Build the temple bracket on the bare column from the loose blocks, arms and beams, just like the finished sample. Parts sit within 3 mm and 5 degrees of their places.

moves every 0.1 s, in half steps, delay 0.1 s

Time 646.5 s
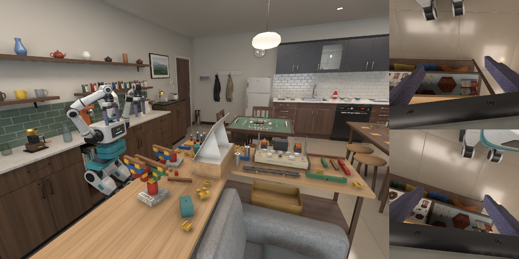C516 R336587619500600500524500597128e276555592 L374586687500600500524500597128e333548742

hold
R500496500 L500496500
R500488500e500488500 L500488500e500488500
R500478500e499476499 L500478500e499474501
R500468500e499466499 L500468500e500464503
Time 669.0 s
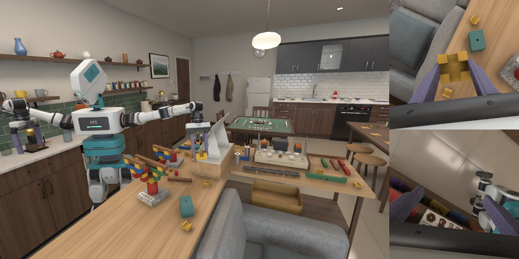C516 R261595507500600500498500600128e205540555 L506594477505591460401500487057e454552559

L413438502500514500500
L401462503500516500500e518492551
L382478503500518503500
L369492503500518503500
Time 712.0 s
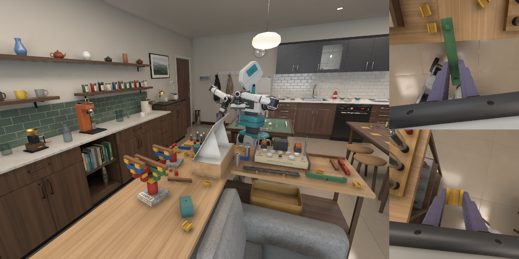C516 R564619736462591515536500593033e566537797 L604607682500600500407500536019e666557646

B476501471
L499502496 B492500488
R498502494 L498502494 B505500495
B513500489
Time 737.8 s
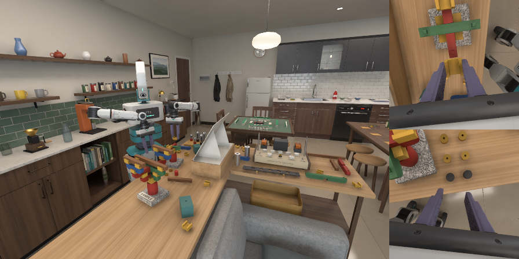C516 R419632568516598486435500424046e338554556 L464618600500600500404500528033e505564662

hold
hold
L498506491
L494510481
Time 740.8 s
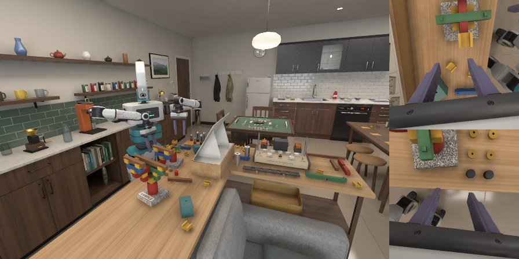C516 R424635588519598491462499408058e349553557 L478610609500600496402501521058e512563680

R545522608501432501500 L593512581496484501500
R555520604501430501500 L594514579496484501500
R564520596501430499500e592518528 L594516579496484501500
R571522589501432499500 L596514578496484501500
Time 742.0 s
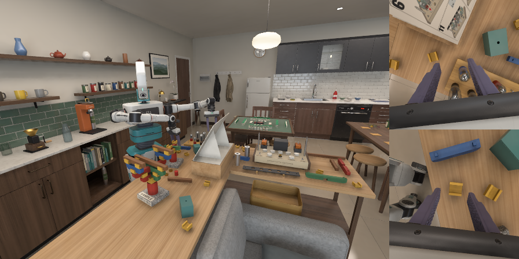C516 R463647637513598515575500434058e398568579 L548620651502598482401499484058e512572725

L571576493496488496500
R501500499 L541584495496490496500
L519574497497494497500
R501500499500500500500 L506554495499496499500
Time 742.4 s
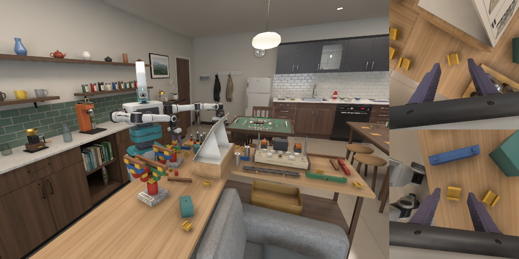C516 R465647638514598516576500435058e398568580 L562636650504598480403499476058e513576723

L502534496
L499518499
hold
hold
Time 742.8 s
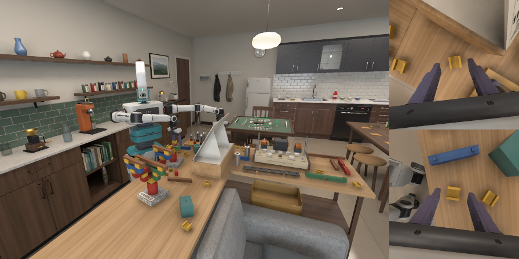C516 R465647638513598516576500435058e399569580 L562643650505598480403500475058e513577723

L500500500
hold
R500506500 L500510500
R499518499 L500524500
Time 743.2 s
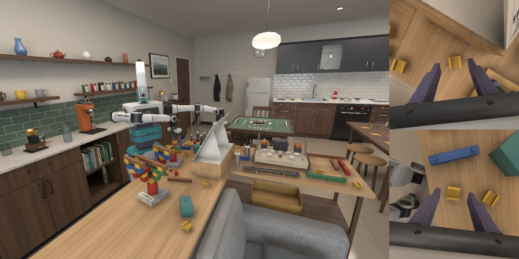C516 R465647638513598516576500435058e399569580 L562644650505598480403500475058e513577723

R500534500 L501542499
R500548500500502500500 L501560499
R500552500 L500566500
R500544500 L500556500
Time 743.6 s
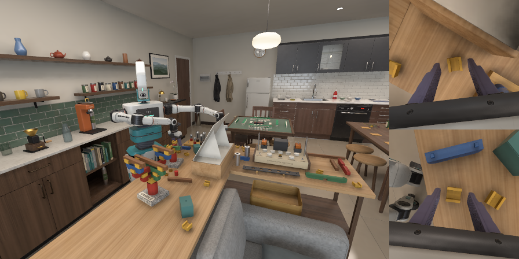C516 R465657638513598516575500434058e399574580 L562656650505598480403500475058e513580722

R499532501 L500538500
R500518500 L500522500
R500510500 L500512500
hold
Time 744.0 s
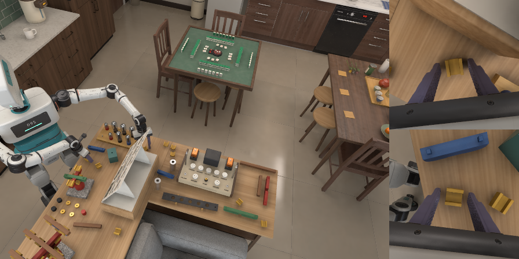C550 R347901501511598518584500446058e291815435 L442900527508598481408500461058e383820591

hold
R500498500500500500463 L500498500499500498463
hold
hold
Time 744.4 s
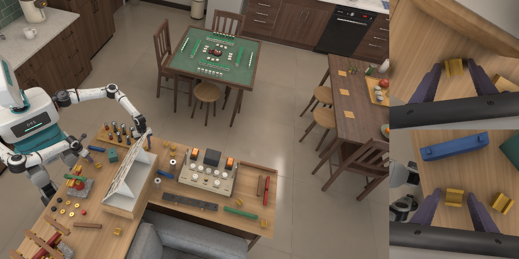C550 R347901501511598518584500446048e291815435 L442900527509598481408500461058e383820591

hold
hold
hold
hold
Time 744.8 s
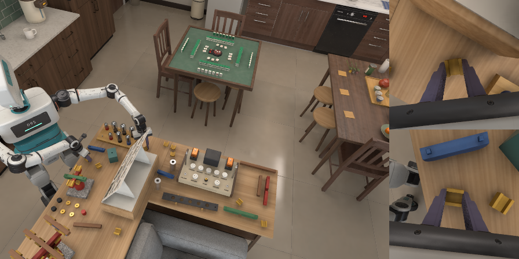C550 R347901501511598518584500446034e291815435 L442900527509598480408500461033e383820591

hold
R500486500 L500486500
R498468497 L500466500
R487448484500498500500 L500440500
R473434470500494500500 L500418500501498502500
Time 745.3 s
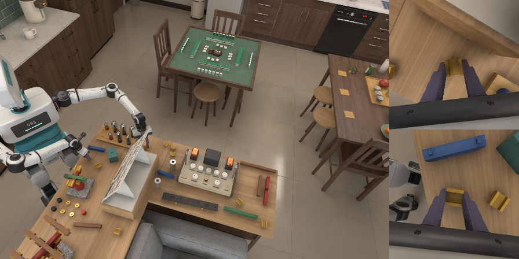C550 R346894500511598518584500446034e290811433 L442893527509598480408500461033e382818592

R452434445500490500500 L497394499501496502500
R435440426500488500500 L496380501501494502500e501470502
R425444415501488502500 L487376499500488500500
R425450411499488503500 L472382494500484500500
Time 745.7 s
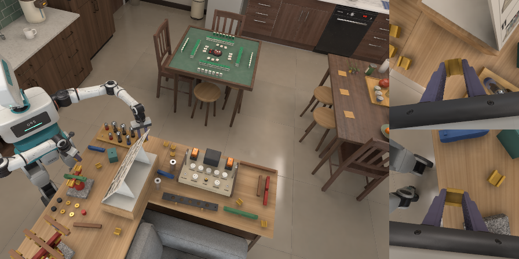C550 R333880484511598519588499453034e275803417 L441867527510598481410500456033e382812593

R428454408499486503500 L448398493501480502500
R434454402499484503500 L421416489501480502500
R440454398499484503500 L398450483501478502500
R448452395499484503500e408484469 L384480476501478502500
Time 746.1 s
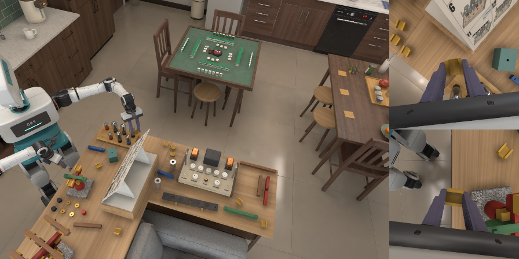C550 R318869463509598520593499463034e253800405 L424849525513598483419501442033e380809597

R460452392499484503500 L382496462499478503500e494496506
R467454388499486503500 L385502449499476503500e507492488
R477454384498486501500 L389502436499474503500e520488461
R485454383498486501500 L395504428499474503500e529486438
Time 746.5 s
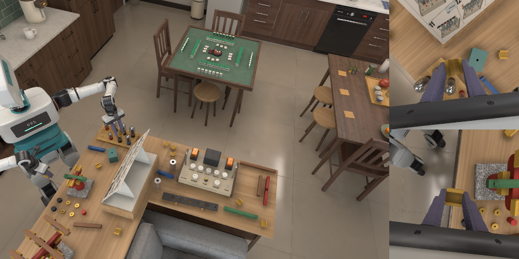C550 R311860442506598520596500473034e239798401 L402848516516598485429501430033e380809597

R491454384498486501500 L400504420499476503500e533482416
R494456389498488501500 L404504415499476503500e532478395
R496464402498492501500 L407502413499474503500e525474385
R496472421498494501500 L409500412499474503500
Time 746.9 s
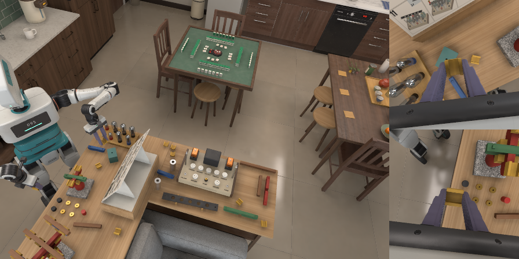C550 R309849415504598521599500483034e233796401 L378848496519598489446501416033e388803572

R498480442498494501500 L411500412498474501500
R498486461 L410502413498476501500e485454376
R500492481 L411500412498476501500e473448382
R501498494 L411498412498476501500
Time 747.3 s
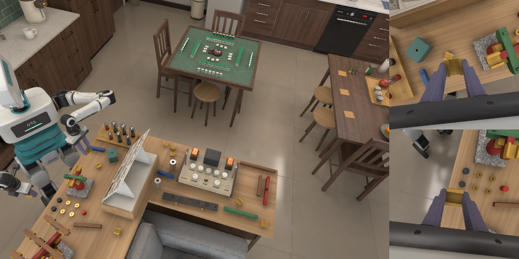C550 R309845406503598521599500485034e234795401 L358848476520598493464501407033e385794543

L410502413498478501500
L413504414498480501500
L419508419497484499500
L427514428497486499500
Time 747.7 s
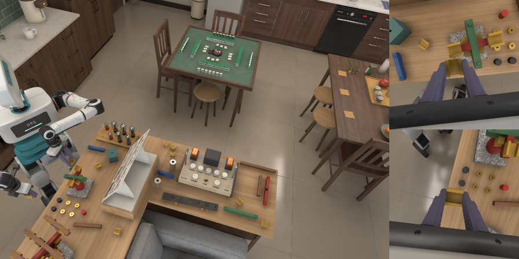C550 R309845406503598521599500485034e234795401 L339849458521598497479501402033e373790517

L445524445497488502500
L464530464497492502500
L482526480498496501500
L495516492
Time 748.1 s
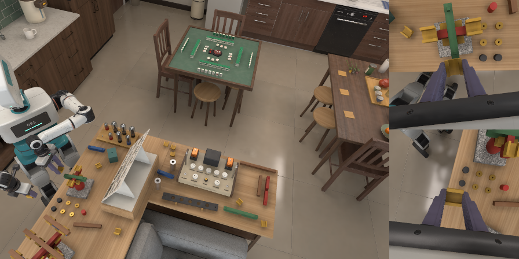C550 R309845406503598521599500485034e234795401 L330855449521598497486500401033e365792507

L499508498
hold
hold
hold
L515504497
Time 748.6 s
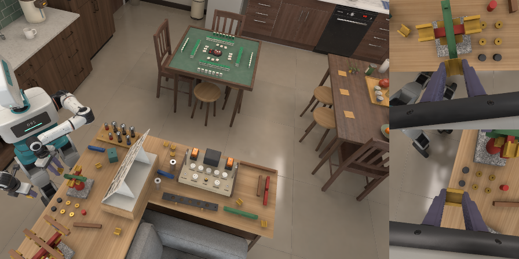C550 R309845406503598521599500485034e234795401 L329856448521598497486500401033e365793506

L528508496
R500500500 L531512496
L527512497
L518508498
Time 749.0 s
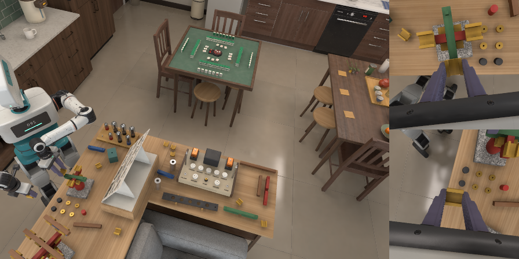C550 R309845406503598521599500485034e234796401 L335858448521598497486500401033e368795509

L509506499
L504508499
L500508500
L500510500
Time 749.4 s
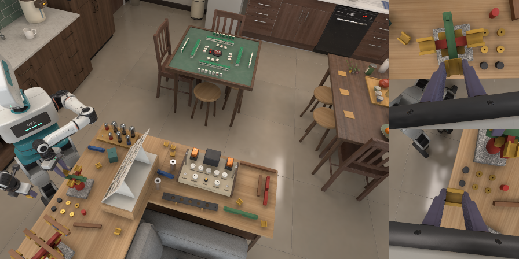C550 R309845406503598521599500485034e234796401 L337860448521598497486500401033e368795509

L500512500
L500510500
L500508500
hold
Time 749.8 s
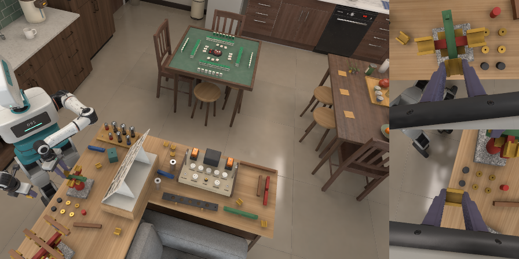C550 R309845406503598521599500485034e234795401 L337862448521598497486500401033e369797509

L500502500
hold
hold
L500500500500500500513
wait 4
